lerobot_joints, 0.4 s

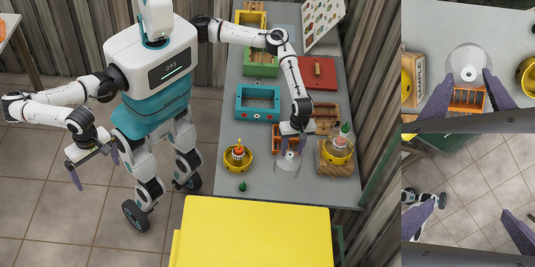R joints 10 110 16 104 -63 109 -160, 320 -452 390, 0 0 -100, 0 -100 0, 128. L joints 95 30 -107 66 100 -79 -1, 582 235 137, 0 0 -100, -57 -82 0, 54. Torso joints 387. Base. Camera 1113 -739 1549, -46 42 -78, 68 73 -1
{"right_j1.pos": 10.2, "right_j2.pos": 109.9, "right_j3.pos": 15.6, "right_j4.pos": 104.4, "right_j5.pos": -63.1, "right_j6.pos": 108.8, "right_j7.pos": -160.1, "right_grip.pos": 100, "left_j1.pos": 95.3, "left_j2.pos": 30.5, "left_j3.pos": -107.4, "left_j4.pos": 65.9, "left_j5.pos": 100.4, "left_j6.pos": -78.7, "left_j7.pos": -1.0, "left_grip.pos": 42, "t1.pos": 386.9, "forward.pos": 0.0, "left.pos": 0.0, "turn_left.pos": 0.0}

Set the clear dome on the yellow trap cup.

{"right_j1.pos": 10.3, "right_j2.pos": 109.8, "right_j3.pos": 15.5, "right_j4.pos": 104.5, "right_j5.pos": -63.1, "right_j6.pos": 108.9, "right_j7.pos": -160.1, "right_grip.pos": 100, "left_j1.pos": 92.6, "left_j2.pos": 30.2, "left_j3.pos": -107.5, "left_j4.pos": 65.6, "left_j5.pos": 99.0, "left_j6.pos": -76.3, "left_j7.pos": -0.8, "left_grip.pos": 20, "t1.pos": 387.0, "forward.pos": 0.0, "left.pos": 0.0, "turn_left.pos": 0.0}
